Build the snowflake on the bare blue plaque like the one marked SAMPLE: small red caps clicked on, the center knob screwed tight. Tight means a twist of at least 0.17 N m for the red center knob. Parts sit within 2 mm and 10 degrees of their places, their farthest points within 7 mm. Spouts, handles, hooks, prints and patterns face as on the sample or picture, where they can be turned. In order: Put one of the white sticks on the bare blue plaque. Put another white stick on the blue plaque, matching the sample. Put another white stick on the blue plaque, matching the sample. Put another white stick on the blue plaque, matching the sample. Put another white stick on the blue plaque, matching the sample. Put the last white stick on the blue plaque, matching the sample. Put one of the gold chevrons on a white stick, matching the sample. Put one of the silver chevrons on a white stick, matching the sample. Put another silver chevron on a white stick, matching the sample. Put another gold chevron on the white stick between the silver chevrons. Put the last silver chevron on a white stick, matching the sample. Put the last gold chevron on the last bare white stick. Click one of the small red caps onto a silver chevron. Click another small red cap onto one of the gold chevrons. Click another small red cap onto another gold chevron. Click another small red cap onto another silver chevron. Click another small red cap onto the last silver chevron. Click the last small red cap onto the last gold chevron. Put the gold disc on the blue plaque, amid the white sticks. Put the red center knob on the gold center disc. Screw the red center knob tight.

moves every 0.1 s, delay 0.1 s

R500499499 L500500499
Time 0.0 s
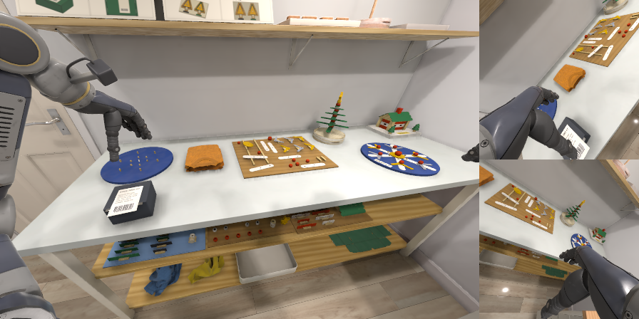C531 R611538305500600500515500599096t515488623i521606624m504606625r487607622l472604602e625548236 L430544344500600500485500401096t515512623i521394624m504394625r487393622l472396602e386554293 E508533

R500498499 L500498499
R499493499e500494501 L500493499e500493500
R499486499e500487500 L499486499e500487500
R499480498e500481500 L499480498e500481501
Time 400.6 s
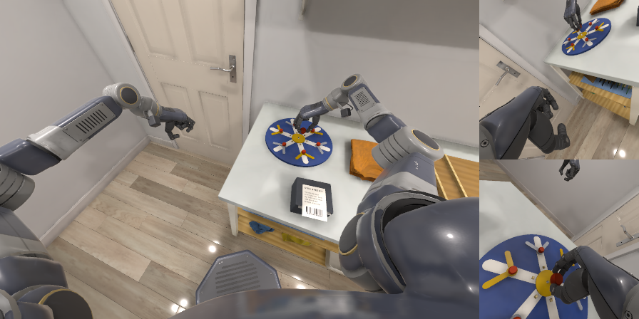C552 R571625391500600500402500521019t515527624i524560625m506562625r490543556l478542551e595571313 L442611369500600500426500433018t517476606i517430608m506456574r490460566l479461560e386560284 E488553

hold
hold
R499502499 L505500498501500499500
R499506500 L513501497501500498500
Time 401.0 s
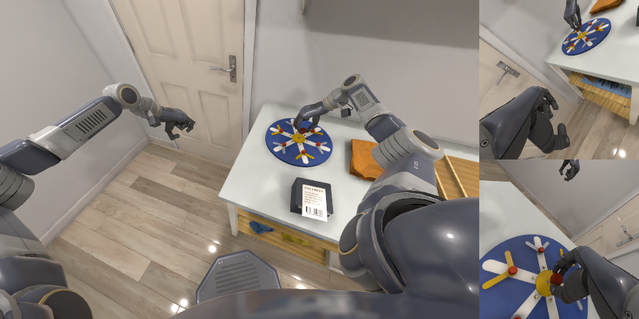C552 R571625391500600500402500521019t515527624i524560625m506562625r490543556l478542551e595571313 L442611369500600500426500433018t517476606i517430608m506456574r490460566l479461560e386561284 E488553

R498510501 L525501496502500497500
R498512502 L536502494504501496500e506504507
R499510501 L545503493505501495500e507505507
R500507500 L551503492505500494500e509505509
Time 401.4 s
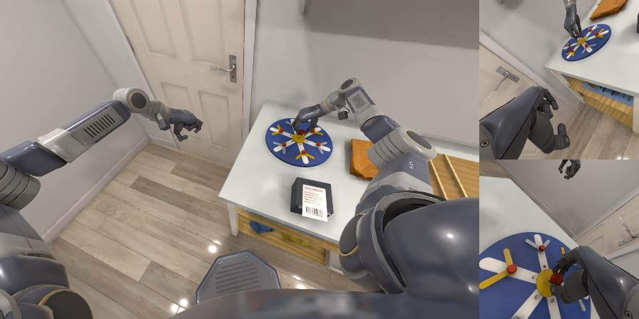C552 R570630392500600500402500521019t515527624i524560625m506562625r490543556l478542551e592573314 L455612368505600504425506434018t517476606i517430608m506456574r490460566l479461560e388562286 E488553

R499503500 L554503492506500493500e512505512
L554504492506501494500e515506514
L553504492506501494500e518505516
L553504492505500493500e520503517
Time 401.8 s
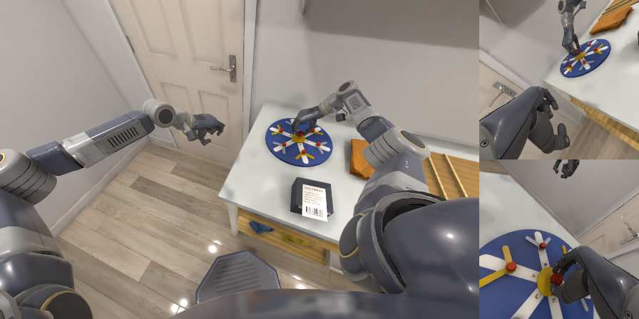C552 R570632392500600500402500521019t515527624i524560625m506562625r490543556l478542551e591573315 L479614365514598512426518435018t517476606i517430608m506456574r490460566l479461560e394564292 E488553

Rt502509498m500494497 L553504492505500493500e523504518
L552503492506501494500e524506517
L552504491506501494500
L553504491506500493500
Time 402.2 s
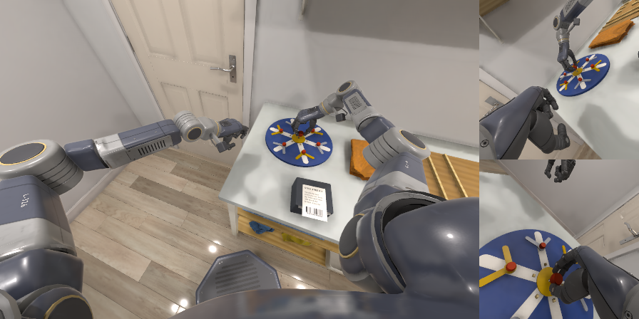C552 R570631392500600500402500521019t516527625i524560625m506562625r490543556l478542551e591573315 L502616363523595520428530438018t517476606i517430608m506456574r490460566l479461560e405566299 E488553

L553504492506500493500
R499499498 L552503493506500493500
Rt499509498i499496499m500495498 L552503493506500494500
L551504492506500494500e540531502
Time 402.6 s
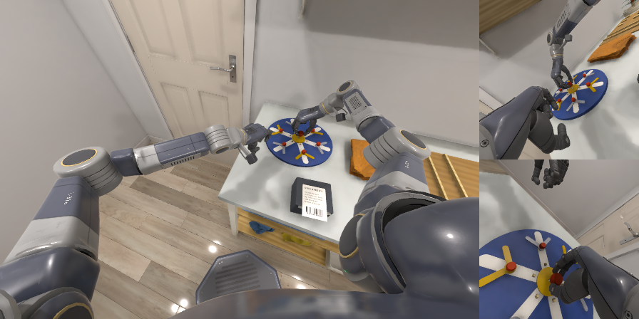C552 R570631392500600500402500521019t516527625i524560625m506562625r490543556l478542551e591573315 L526618360533591527431542441018t517476606i517430608m506456574r490460566l479461560e420581303 E488553

L547504493506500494500
L540503494505500495500
L528502495504500497500
L516500497503500498500
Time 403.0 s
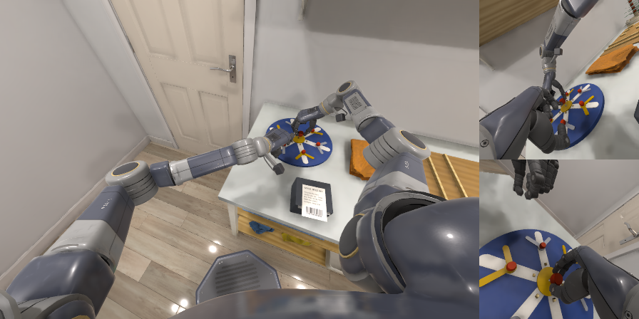C552 R570632392500600500402500521019t515527625i524560625m506562625r490543556l478542551e591573315 L546620357539586533434551445018t517476606i517430608m506456574r490460566l479461560e434591302 E488553

L506500498
hold
L499499499
hold
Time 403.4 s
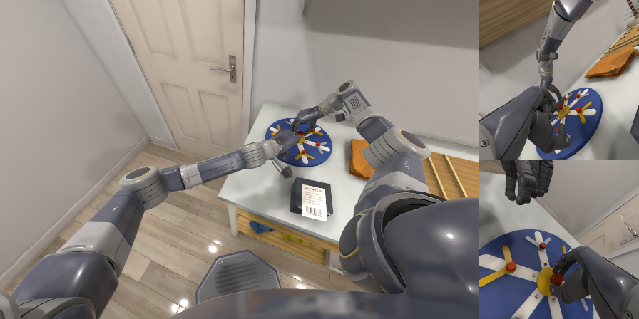C552 R570631392500600500402500521019t515527625i524560625m506562625r490543556l478542551e591573315 L549620357540585534435553446018t517476606i517430608m506456574r490460566l479461560e436593301 E488553

hold
hold
L499499499
R499499497
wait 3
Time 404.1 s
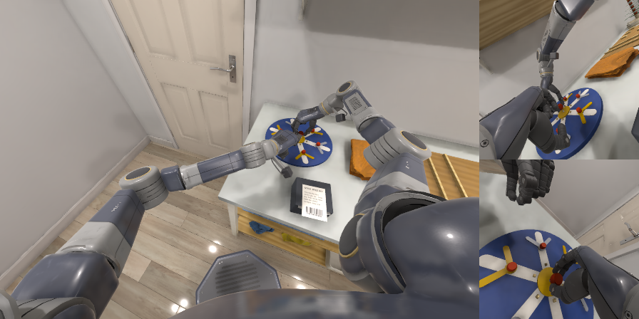C552 R570632392500600500402500521019t515527625i524560625m506562625r490543556l478542551e592574314 L549620357540585534435553446018t517476606i517430608m506456574r490460566l479461560e436593301 E488553

hold
Lt513493503i499493503m500500505r500500501
Lt536475500i500469509m498489532r499500517l500501504
Lt546457489i504444500m497446550r496473548l497492529
Lt534444474i507444489m498402526r492421545l487457544
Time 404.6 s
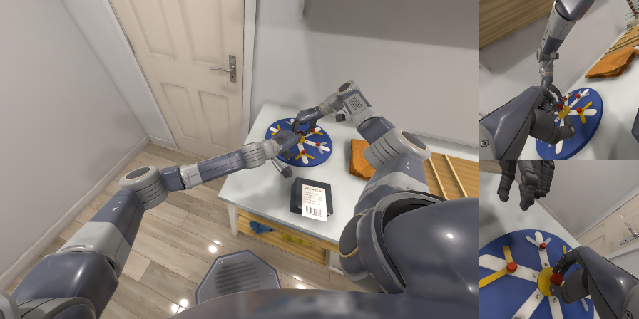C552 R570632392500600500402500521019t515527625i524560625m506562625r490543556l478542551e592574314 L549620357540585534435553446019t553454608i517397617m504442611r489458590l480462570e436593301 E488553

Lt505444467i508461481m500406492r494403513l478427525
Lt490461475i506485489m501446476r496427483l484431497
Lt490482487i504494495m501489492r500475487l495464486
Lt495498499i498508509m500507506r500497498l500486489
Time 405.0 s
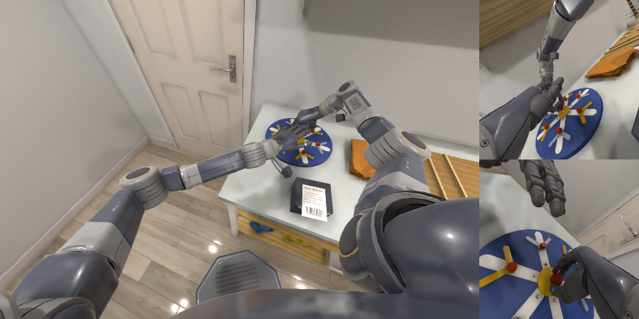C552 R570632392500600500402500521019t515527625i524560625m506562625r490543556l478542551e592574314 L549620357540585534435553446028t560398574i526359599m504350605r483361603l459385593e436593301 E488553

Lt497515510i491538525m499547521r501526515l501502501
Lt489530514i490570528m500589500r504569511l506535514
Lt478541509i495573515m502587466r507590475l515571498
Lt469541497i500554500m503552452r506565450l516568468
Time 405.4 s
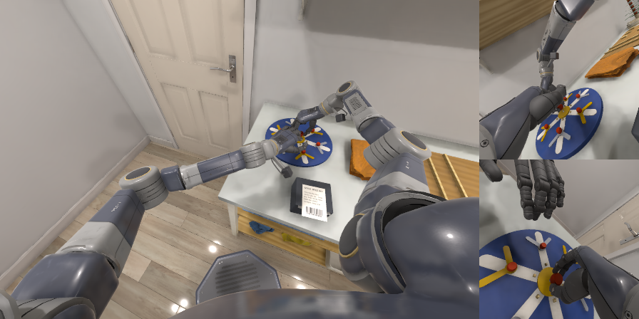C552 R570632392500600500402500521019t515527625i524560625m506562625r490543556l478542551e592574314 L549620357540585534435553446000t546425588i516425629m504441608r487435612l473423603e436593301 E488553

Lt478528494i502525496m502516470r503526457l504538458
Lt487515496i500507498m501503490r501504483l504509473
Lt494505498i500501500m500501494r500501493l503500491
Rt499509498m500495499 L499500499t497502498r500499496l502500497
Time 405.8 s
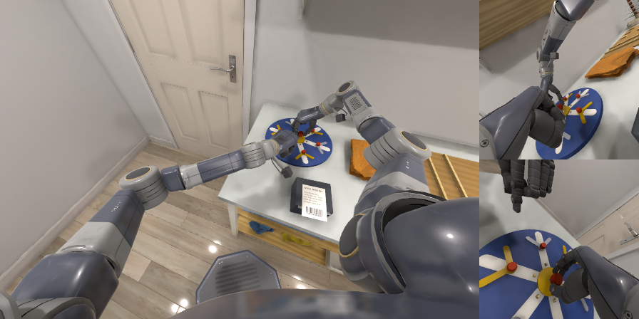C552 R570632392500600500402500521019t515527625i524560625m506562625r490543556l478542551e592574314 L549620357540585534435553446000t524455583i517451625m506456577r490460569l476462561e436593301 E488553

L501506502t499501498i500502500
L503514505t499501498r500500499
R498500498 L506525508t498500499
R498501498500499499500 L507533511
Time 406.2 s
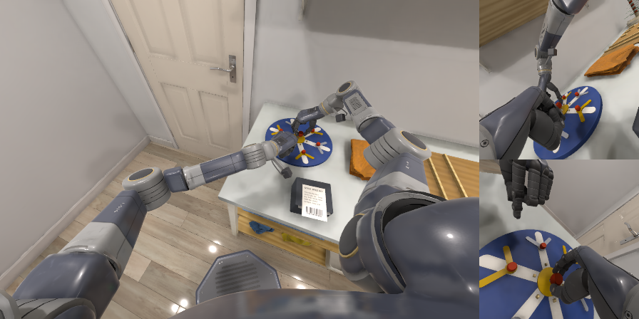C552 R570632392500600500402500521019t514527624i524560625m507563626r490543556l478542551e592574314 L551626360540585534435553446000t523456580i517453624m506457574r490460566l478462560e439595300 E488553

R499502498 L506532510500500499500
R499503498 L503525506
R498505498 L501517503500500500500
R498505498 L500512500
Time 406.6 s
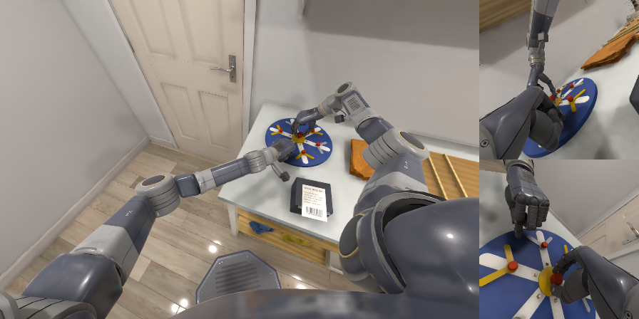C552 R570634392501600500402501520019t514527624i524560625m507563626r490543556l478542551e591574315 L553638363541585534435553446000t521456580i517453624m506457574r490460566l478462560e444598298 E488553

R499503498 L500509499
L499509498
R499500499 L499510498
L499511499i500499500
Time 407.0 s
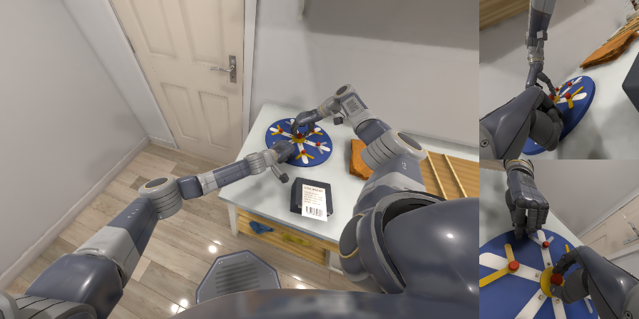C552 R570635392501600500402501520019t514526625i524559625m507562626r490543556l478542551e591575315 L553639364542584534435554446000t521456580i517452625m506457574r490460566l478462560e445600298 E488553

hold
Li500499500
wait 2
R500500500500517500500t502510498m499494497
R500501500500533500500e533509466
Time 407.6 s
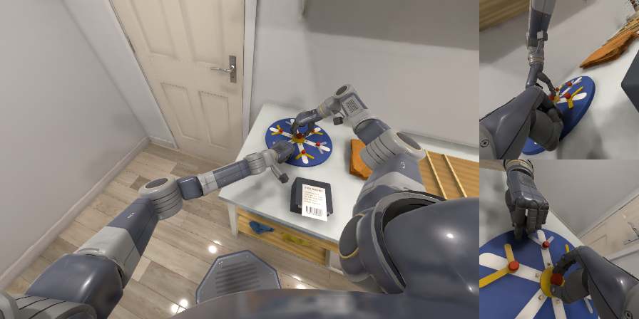C552 R570635392501600500403501523019t514526625i524559625m507562625r490543556l478542551e594576313 L553639364542584534435554446000t521456580i517452624m506457574r490460566l478462560e446600298 E488553

R501500499500539500500
R501500499500540500500t501512498
R500501499500540500500t502512497i499495498m500493497 Li500498501
R500501499500539500500t502513497i499494498m500492497l500500499e516489483
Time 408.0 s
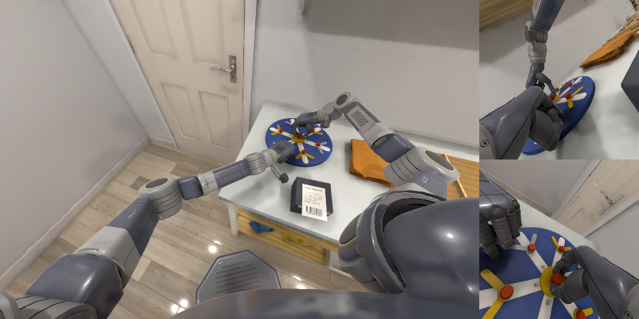C552 R570635393501600499431501573019t514527625i524560625m506563625r490543556l478542551e605578299 L553639364542584534435554446000t521456580i517453624m506457574r490460566l478462560e445600298 E488553

R500501499500537500500e511488489 Li499497501
R500501498500536500500m500491496e504501493 Li500499500
R499502498500537500500e496518497 Li500499500
R499502499499540500500e487528503
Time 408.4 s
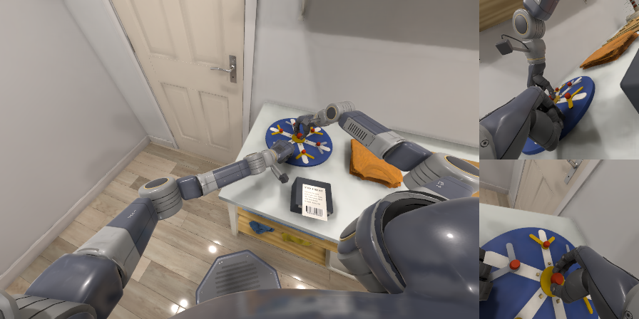C552 R570635393500600500480500598018t514528624i524560625m506564625r490543556l478542551e607578296 L553639364542584534435554446000t521456580i517451625m506457574r490460566l478462560e445600298 E488553

R500501499499544499500 Li499497501
R500501499499549499500 Li499496501
R500502499500553499500 Li499497501
R500502499499555499500e466504535
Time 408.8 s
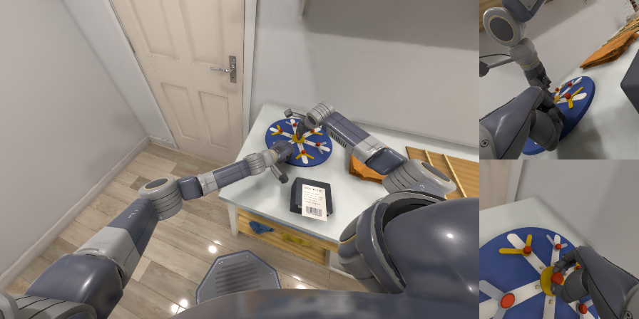C552 R570635393499600500546500589018t514529624i524561625m506564625r490543556l478542551e599585304 L553639364542584534436554446000t521456580i517450625m506457574r490460566l478462560e445600298 E488553

R500501498499556499500
R500501498499556499500e455496538 Li500499500
R500501498499556500500 Li500501500
R500501498499551500500 Li500503499
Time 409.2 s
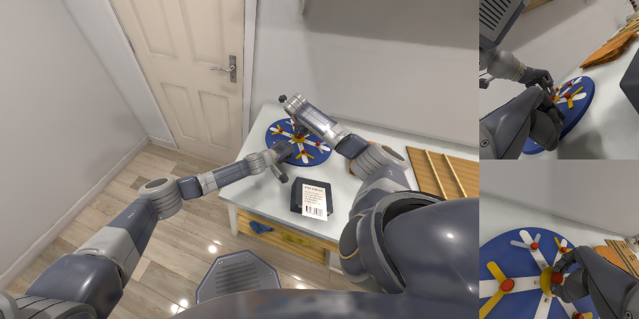C552 R571635393499600501596500526018t515528625i524561625m506563625r490543556l478542551e581584319 L553639364542584534436554446000t521456580i517450625m506457574r490460566l478462560e445600298 E488553

R499501498498544500500
R499501498498538500500
R498501498499524500500 Li500502500
R498501498
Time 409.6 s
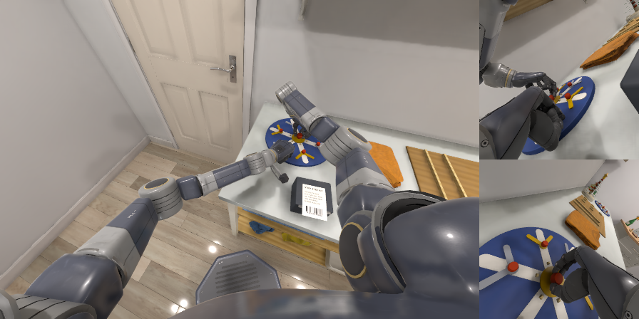C552 R571635393500600501594501466018t515528625i524561625m506563625r490543556l478542551e565579327 L553639364542584534436554446000t521456580i517451625m506457574r490460566l478462560e446600298 E488553

R498501498499501500500 Li500503499
hold
Rt501509498i499494498m500493498
Rt500503499i500498499m500498499
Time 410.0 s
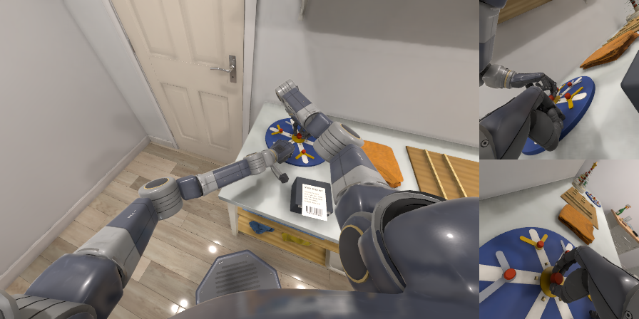C552 R571635393500600501593500463019t515528625i524561625m507563625r490543556l478542551e564579327 L553639364542584534436554446000t521456580i517452625m506457574r490460566l478462560e446600298 E488553

Rt500499500i500501500m500501500 Li500503499
Rt500498500i500502500m500502500
Rt500497500i500503500m500503500
Rt500496500i500503500m500503500
Rt500498500i499502500
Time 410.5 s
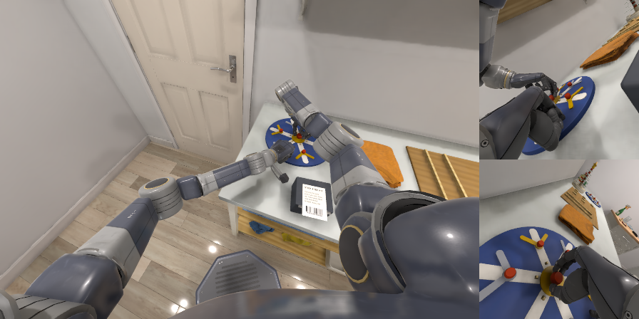C552 R571635393500600500593500463025t515526625i525564625m507567625r490543556l478542551e564579327 L553639364542584534435554446000t521456580i517452625m506457574r490460566l478462560e446600298 E488553

Li501504499
R501500499500498500500m500499500
R501500499500484500500e520505493
R501500499500469500500
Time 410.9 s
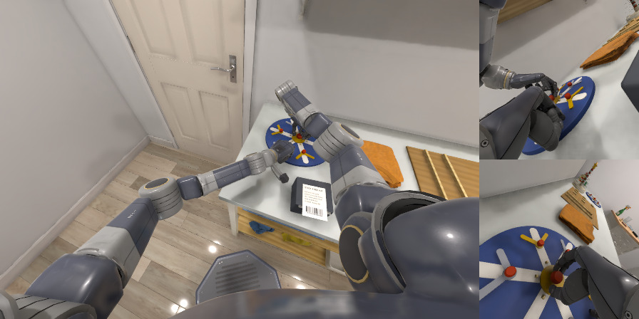C552 R571635393500600500594500467028t515524625i524566626m507568625r490543556l478542551e568580326 L553639364542584534436554446000t521456580i517451625m506457574r490460566l478462560e446600298 E488553

R500500499500460500500
R500500500500453500500e543510474
R499500500500447500500 Li500505498
R499500499500445500500i500502500r500499502l500499502e544504466
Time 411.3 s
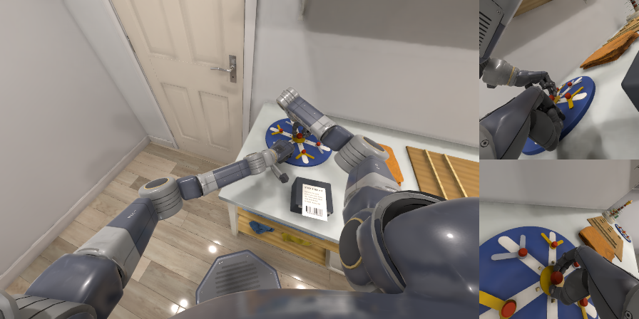C552 R571635393500600500595500530027t515524625i524566626m507567625r490543556l478542551e587585315 L553639364542584534436554446000t521456580i517451625m506457574r490460566l478462560e446600298 E488553

R499500499500445501500t500501500m500501500r500498504l500499503
R499500499500445501500r500497504l501498506e535500465 Li501506498
R499499500500446500500r500499505l501499503
R499498500500452500500r500500504e523488478
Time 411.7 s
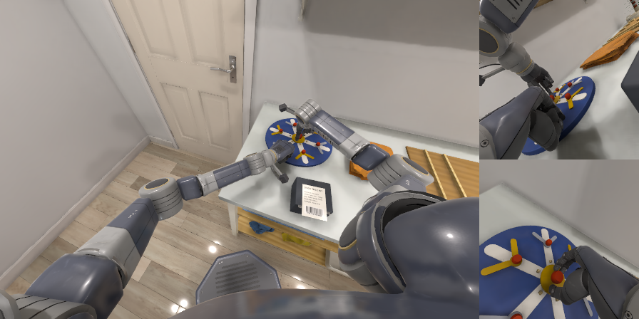C552 R570635392500600499542501591028t515525625i524568626m507568625r490540560l478540555e602585300 L553639364542584534436554446000t521456580i517452625m506457574r490460566l478462560e446600298 E488553

R499499500500457501500r500501503l500500502
R500499500500460501500r500500502
R500499501501461501500
R500498501501461501500l501500501
